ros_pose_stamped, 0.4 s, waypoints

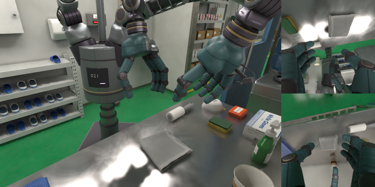R 543 343 214, 20 14 -97, -56 83 0, 113, tips 0 -72 232, 37 69 235, 0 70 235, -37 69 235. L 621 533 235, -30 -34 -89, 58 -81 11, 110, tips 0 70 232, 37 -68 235, 0 -67 234, -37 -68 234. Camera 1198 377 493, -91 -7 -42, -8 100 1
right_pose: {position: {x: 0.5429, y: 0.3434, z: 0.2138}, orientation: {x: -0.292, y: 0.949, z: 0.037, w: 0.117}}
right_gripper: {position: 0.1134}
right_thumb: {thumb_x: 0.0000, thumb_y: -0.0720, thumb_z: 0.2321}
right_index: {index_x: 0.0368, index_y: 0.0693, index_z: 0.2349}
right_middle: {middle_x: 0.0000, middle_y: 0.0697, middle_z: 0.2345}
right_ring: {ring_x: -0.0368, ring_y: 0.0693, ring_z: 0.2347}
left_pose: {position: {x: 0.6208, y: 0.5333, z: 0.2353}, orientation: {x: 0.929, y: 0.287, z: -0.200, w: 0.119}}
left_gripper: {position: 0.1096}
left_thumb: {thumb_x: 0.0000, thumb_y: 0.0704, thumb_z: 0.2320}
left_index: {index_x: 0.0368, index_y: -0.0678, index_z: 0.2348}
left_middle: {middle_x: 0.0000, middle_y: -0.0675, middle_z: 0.2345}
left_ring: {ring_x: -0.0368, ring_y: -0.0676, ring_z: 0.2345}

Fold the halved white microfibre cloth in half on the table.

right_pose: {position: {x: 0.5429, y: 0.3427, z: 0.2147}, orientation: {x: -0.292, y: 0.949, z: 0.039, w: 0.116}}
right_gripper: {position: 0.1143}
right_thumb: {thumb_x: 0.0000, thumb_y: -0.0728, thumb_z: 0.2321}
right_index: {index_x: 0.0369, index_y: 0.0698, index_z: 0.2349}
right_middle: {middle_x: 0.0000, middle_y: 0.0699, middle_z: 0.2345}
right_ring: {ring_x: -0.0369, ring_y: 0.0698, ring_z: 0.2347}
left_pose: {position: {x: 0.6210, y: 0.5332, z: 0.2373}, orientation: {x: 0.929, y: 0.286, z: -0.202, w: 0.119}}
left_gripper: {position: 0.1090}
left_thumb: {thumb_x: 0.0000, thumb_y: 0.0709, thumb_z: 0.2320}
left_index: {index_x: 0.0369, index_y: -0.0682, index_z: 0.2349}
